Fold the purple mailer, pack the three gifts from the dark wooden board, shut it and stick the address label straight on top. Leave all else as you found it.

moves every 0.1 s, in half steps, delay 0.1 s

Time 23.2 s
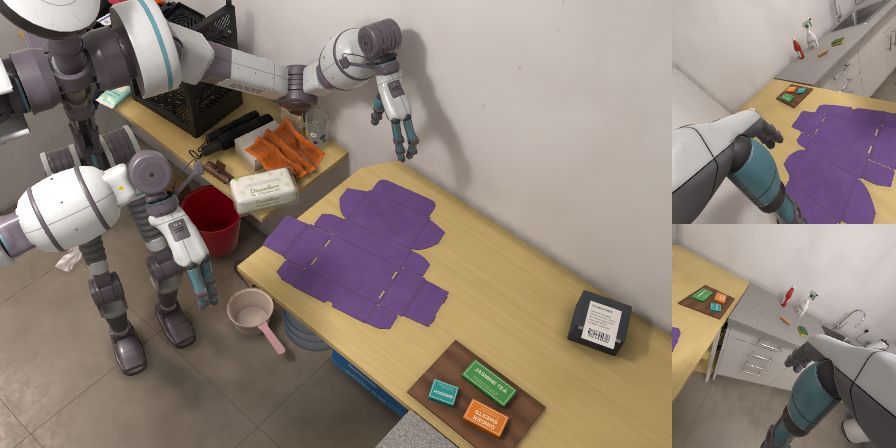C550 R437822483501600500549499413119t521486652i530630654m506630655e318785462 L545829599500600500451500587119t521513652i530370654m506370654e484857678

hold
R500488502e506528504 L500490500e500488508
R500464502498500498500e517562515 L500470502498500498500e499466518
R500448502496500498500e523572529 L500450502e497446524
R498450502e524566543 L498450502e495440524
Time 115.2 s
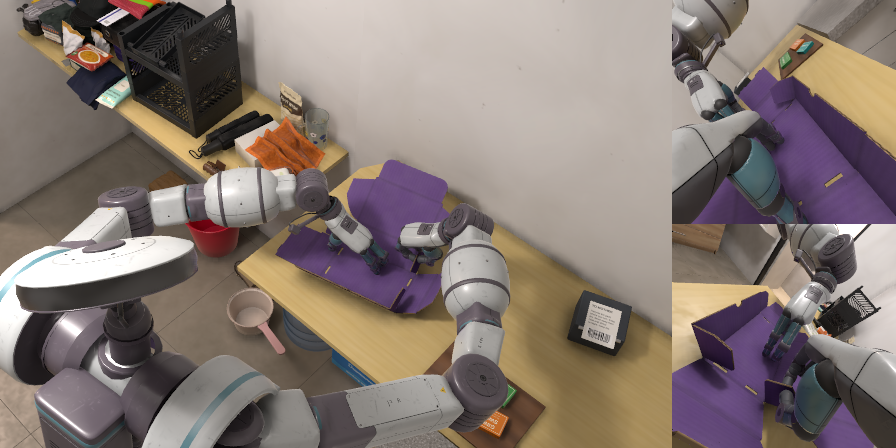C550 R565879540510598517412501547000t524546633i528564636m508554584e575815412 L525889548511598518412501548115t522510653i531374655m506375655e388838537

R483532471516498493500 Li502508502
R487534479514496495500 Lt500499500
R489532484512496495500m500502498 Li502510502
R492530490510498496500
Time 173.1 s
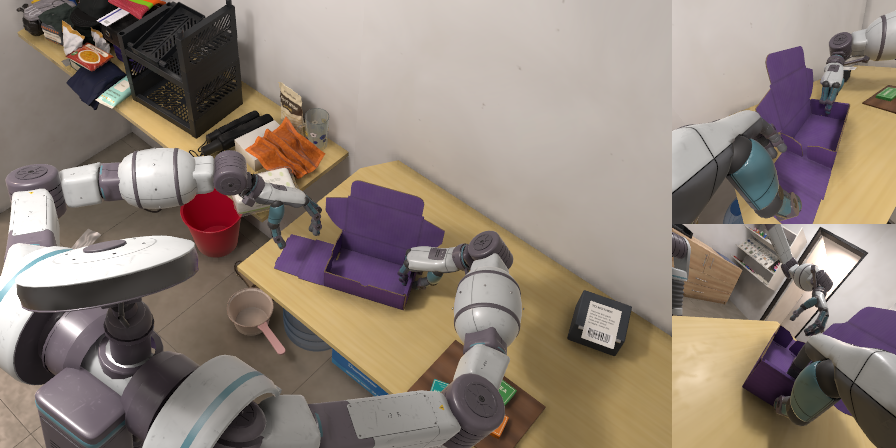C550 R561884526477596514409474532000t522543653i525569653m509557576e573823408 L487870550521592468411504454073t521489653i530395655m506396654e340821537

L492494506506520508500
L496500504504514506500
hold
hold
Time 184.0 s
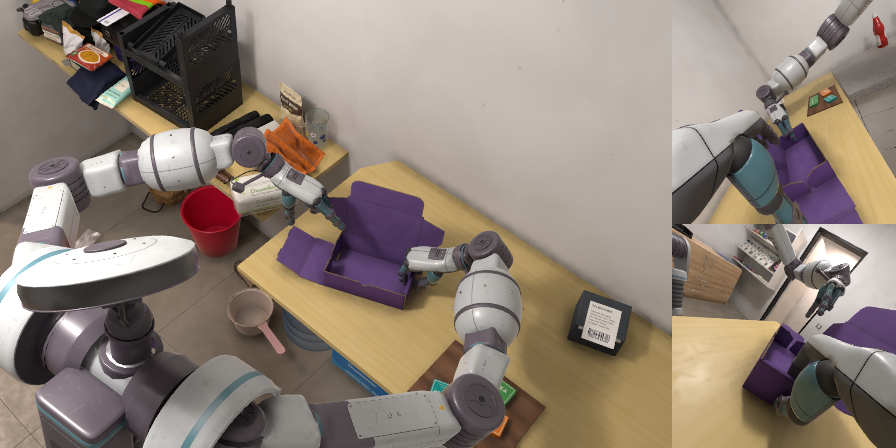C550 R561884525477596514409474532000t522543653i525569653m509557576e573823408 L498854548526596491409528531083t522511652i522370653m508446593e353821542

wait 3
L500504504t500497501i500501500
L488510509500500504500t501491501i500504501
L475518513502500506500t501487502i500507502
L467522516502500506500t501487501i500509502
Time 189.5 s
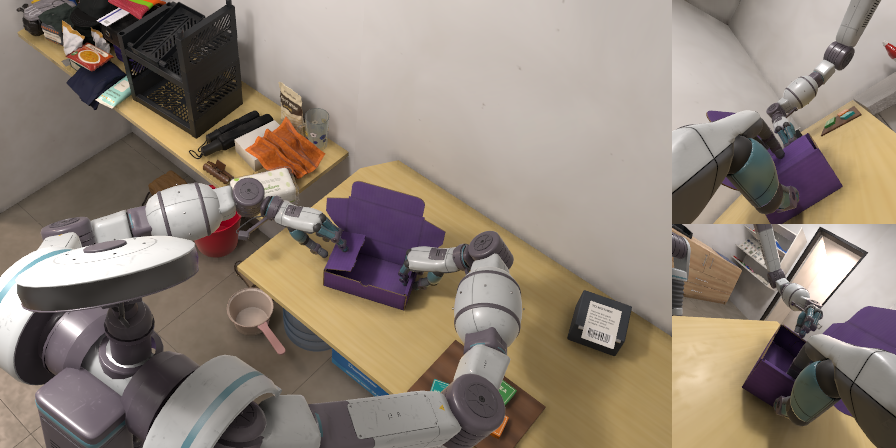C550 R561884525477596513409474532000t521542653i525568653m509557576e573823408 L511876543564574480431567527033t522479653i521405655m508446593e356852524

hold
L506508502500500502500t500497500
hold
Lt500496500
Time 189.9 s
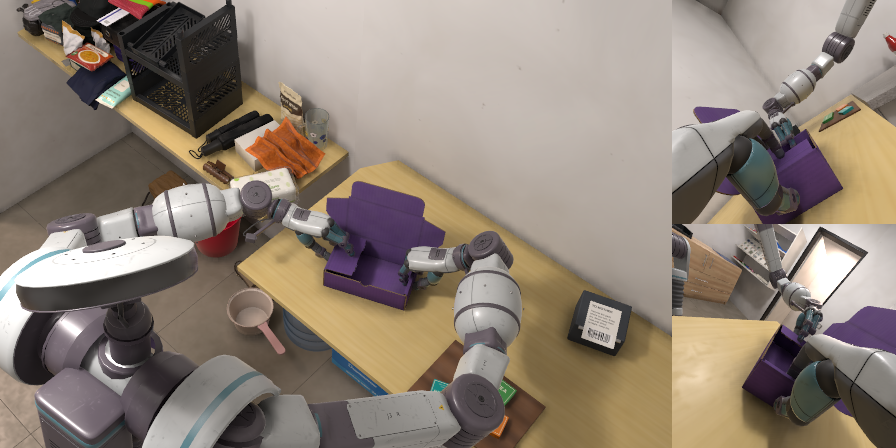C550 R561884525477596513409474532000t521542653i525568653m509557576e573823408 L514878542561577482428564527036t521482653i521405655m508446593e358850526

L508506500t500492499i501507499m500500499
L514508497502500510500t500493499m500500498
L518510495507500522500m500500497e516448539
L520512495509500528500i500504500e520432549
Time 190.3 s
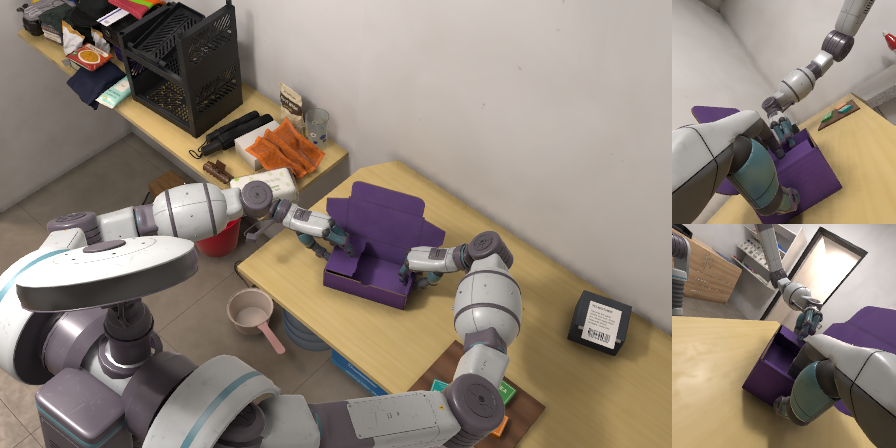C550 R561884525477597513409474532000t521542653i525568653m509557576e573823408 L514878542559579483426562527034t521481653i522407654m509446592e358848528

L516514497509500530500t501492500i500501500m500500498
L512516497509500530500
L508514498509500528500
L508514500509500528500i500501500
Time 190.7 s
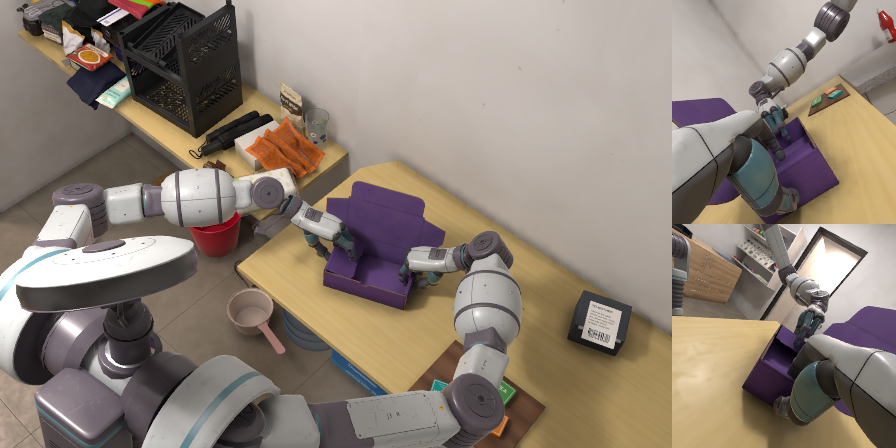C550 R561884525477597513409474532000t521542653i525568653m509557576e573823408 L515880541541590489415543531032t521480653i522410654m509446590e363834537

L506514500509500528500t502495500
L506512502509500528500
L502512502509500528500t501494500i500504500
L500510504509498526500e535462518
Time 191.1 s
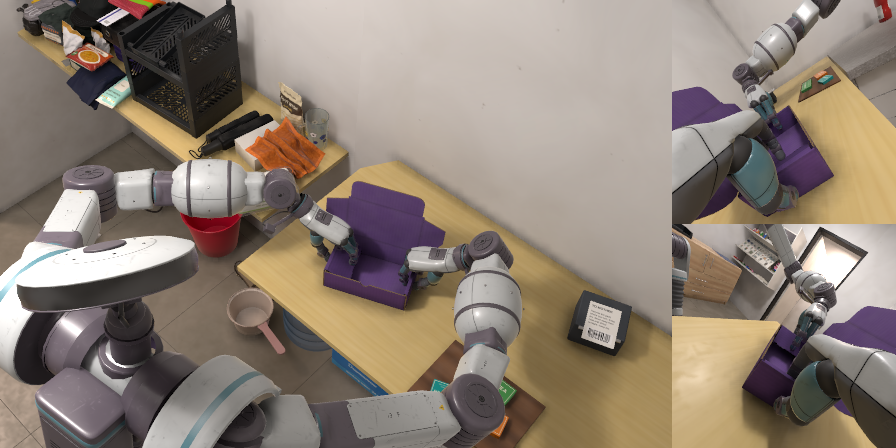C550 R561884525477596513409474532000t521542653i525568653m509557576e573823408 L515882541523597496408523533029t521477653i522410654m509446589e369826542

L498510504507498524500i501505500
L498508504505500520500t500495500i500505500
L498508504505500516500
L496504506t500496499i500505499
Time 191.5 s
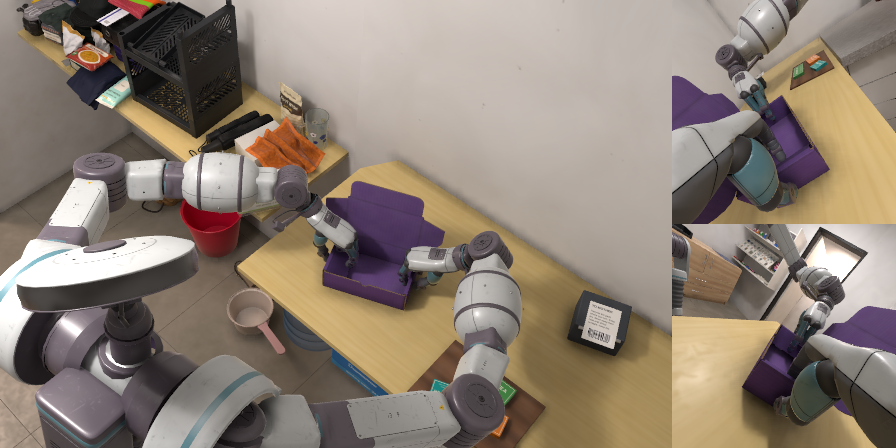C550 R561884525477596514409474532000t521542653i525568653m509557576e573823408 L514883541507600501406506533023t522473653i522413654m509446589e376820545

L496504504500500500500t500495499i501506499
L494502506496500492500
L492502506495500488500
L492502506493500486500
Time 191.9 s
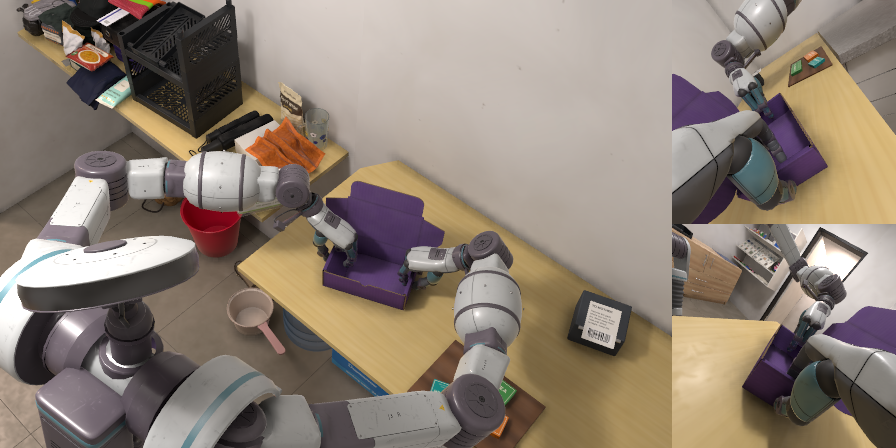C550 R561884525477596514409474532000t522542653i525568653m509557576e573823408 L513883542506600502406505533017t522468652i523416654m509446589e375819545

L494500506493500484500
L494500506493500484500t500499500i501505499
L496502506495500484500
L498502506
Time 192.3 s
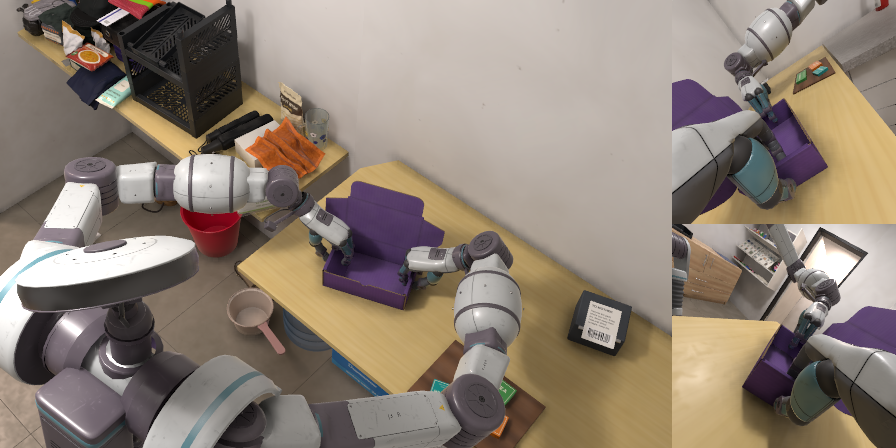C550 R561884525477596514409474532000t522542653i525568653m509557576e573823408 L512883542516599498407516532015t522467652i523416654m509446589e369823544

L500504504t500499500
hold
R502504504500500500500 L502502504i500505500
L502502504
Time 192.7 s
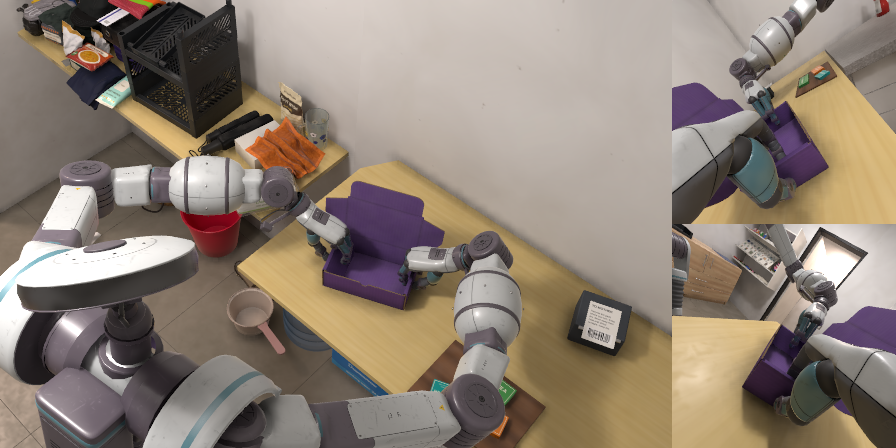C550 R561884525477596514409474532000t522542653i525568653m509557576e573823408 L511882542521598497408520532014t522466652i523417654m509446589e367824543

Lt499499500
R500504500 Lt499497500i500505499
Lt500495499i501507498m500500499
R500506498 Lt500494499i501508498
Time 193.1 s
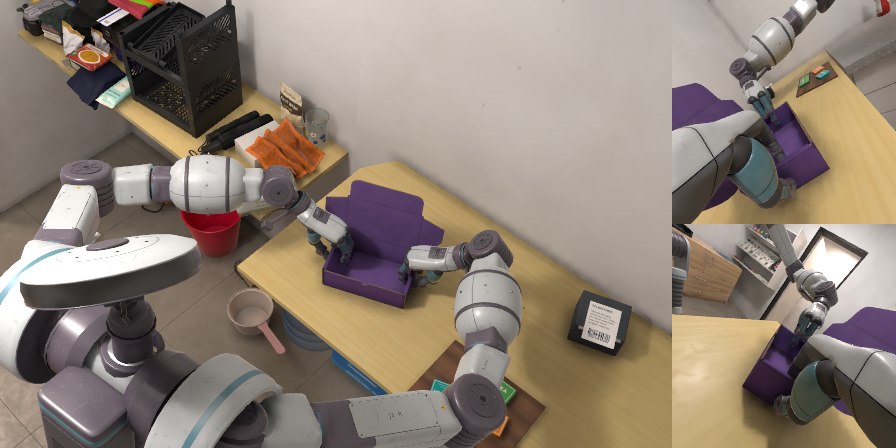C550 R561884526478596514409474532000t522543653i525570654m509556578e574823408 L512882543521598497408521532013t522466653i523419655m509446589e367824543

R498516496498500502500i501493498 L498506496498500496500t501493498i501509498
R496530494494500502500 L494508496496502492500t501492498m500500499
R496534492 L494510496496502492500t501491498i501508498
Lt501491498i501508498
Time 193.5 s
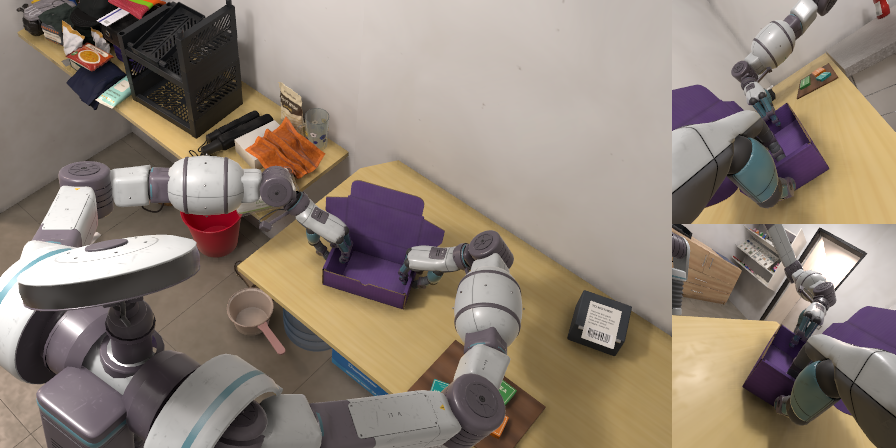C550 R561884526477596513409474532000t521544653i525569654m509557577e573824408 L511882543523597496408524533009t522464652i524422654m509446588e365825542

R498534494 Lt501491498i501509497
R498534494 Lt501491498i501510497m500500499
Lt501490498i501510498
Lt502489498
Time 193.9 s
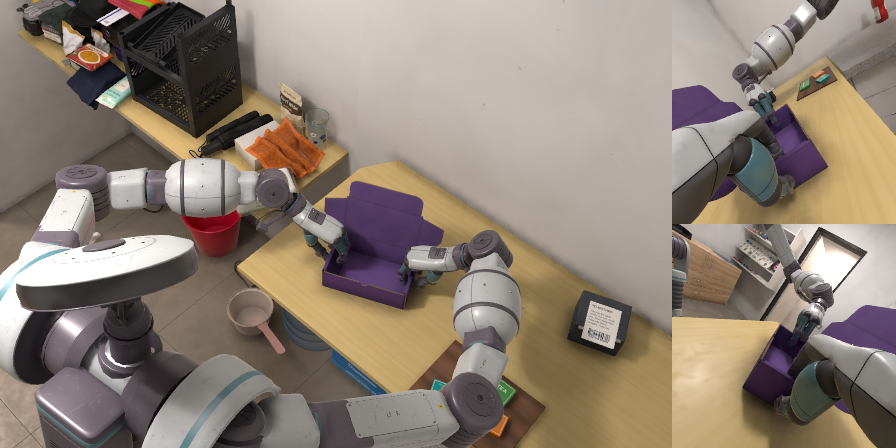C550 R561884526477596513409474532000t521543653i525569654m509557576e573824409 L511883542525597495409525533005t522461652i524425653m509446588e364826542

L502502502498500496500t502488497i502511497
L502500502496500490500t502485496i502513496m500500499
L502500502495500486500t502484496i502514496
L500498502495500482500i502515495
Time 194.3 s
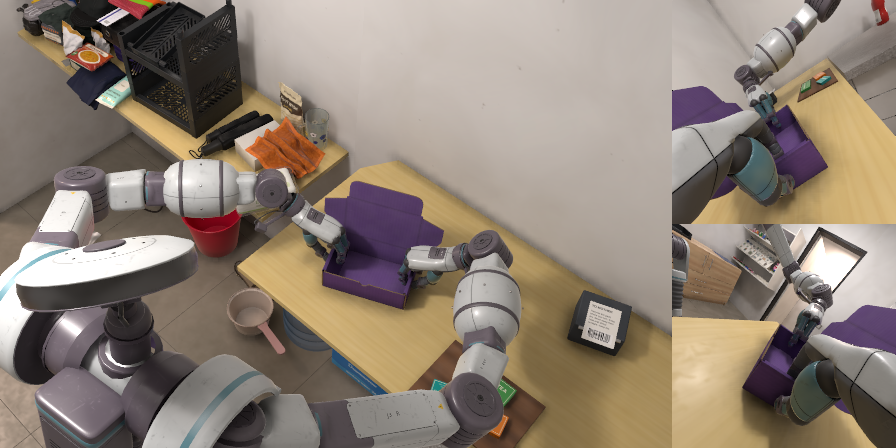C550 R561884526477596513409474532000t521543653i525569654m509557576e573824409 L510882542528596493410528532004t522460652i524426654m509446587e363827541

L500498502493502480500t503483495i503516494
L500496502493502480500t503483495i503518494
L504498502498500494500
L510500500503498512500t503481494i503520493m500500499e515472517
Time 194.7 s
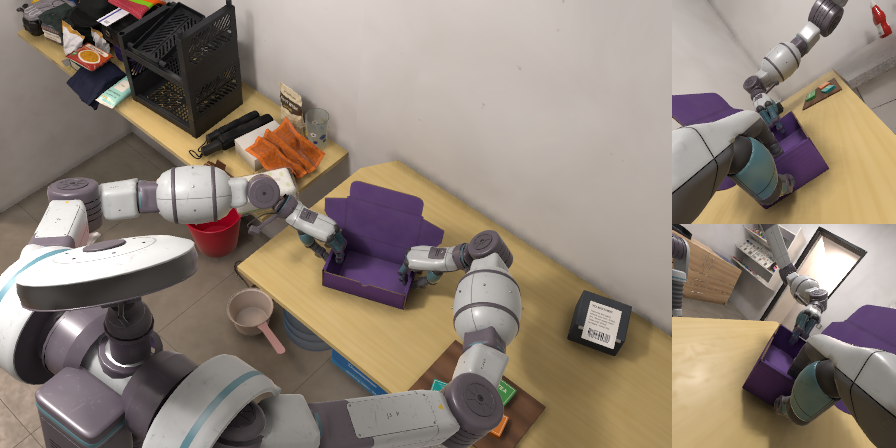C550 R561884526477596513409474532000t521543653i525569654m509557576e573824409 L510882542539591490414541532003t522459652i524425654m509446586e359833537

L512502499507500522500e527454527
L512504497509500524500t504479493i504521492
L510506500507500518500t504478492m500499499
L506506500t504476492i504521492
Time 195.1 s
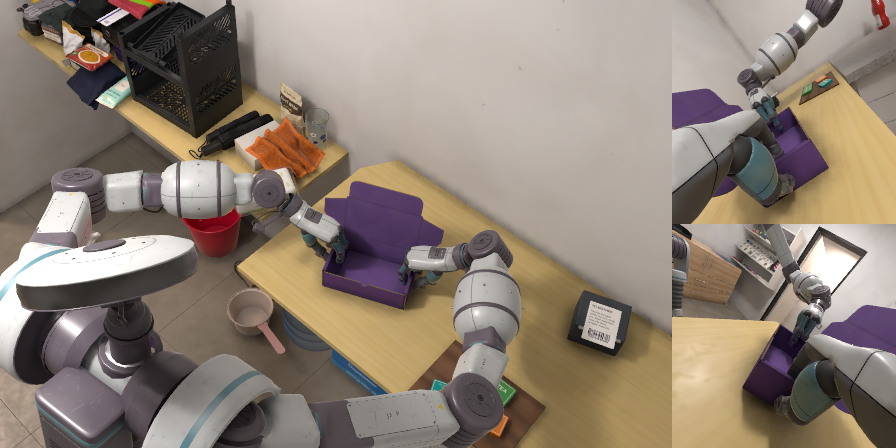C550 R561884526477596513409474532000t521543653i525569654m509557576e573824409 L510882542529596494410529532003t522460652i524427654m509446585e363826541

Lt503475491i503521491
Lt503474490i503522491m500500499
hold
L504506502498500496500t504472489i504523490
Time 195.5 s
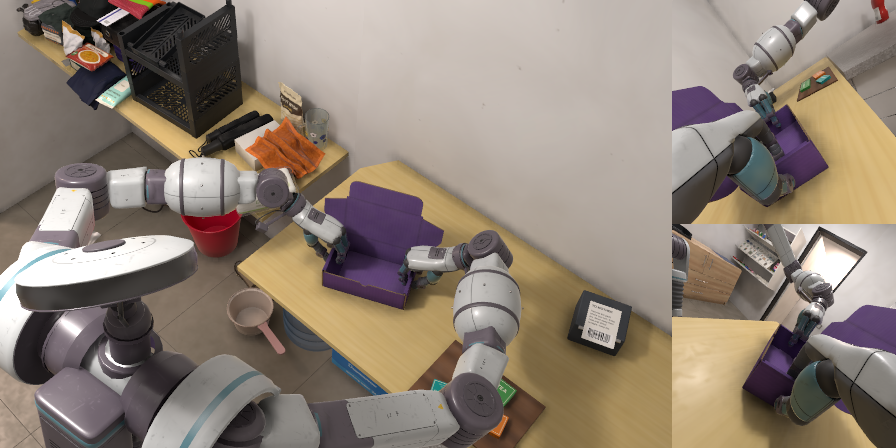C550 R561884526477596513409474532000t521543653i525569654m509557576e573824409 L511882542526597495409526532004t522460652i524427654m509445584e364825542

L502504502496500492500
L500502502493500486500t504470489i504524490m500500499
L500502502493500484500t505470488i505526489
L500500502493502482500
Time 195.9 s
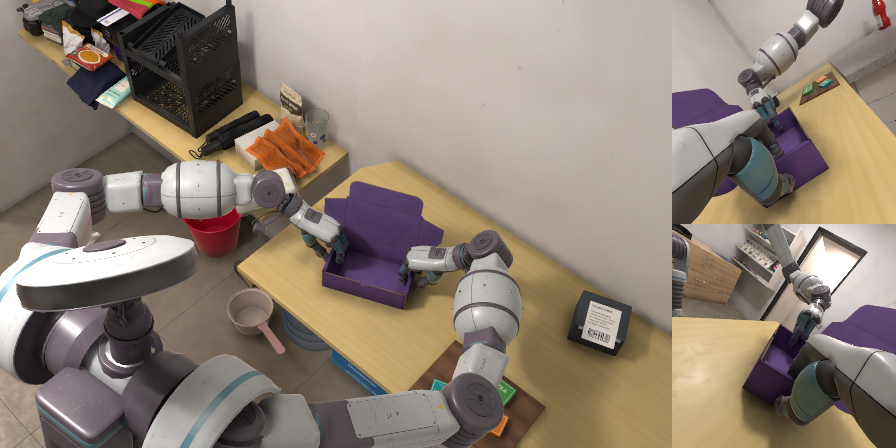C550 R561884526477596513409474532000t521543653i525569654m509557576e573824409 L510882542532594492411533532003t522460652i524427654m509445583e362828540

L500498504495502482500t505469487i505528487m500500499
L504502502498500494500i504530486
L508504498502500510500t503469487i503532485e513474515
L512502497507500520500e527456527
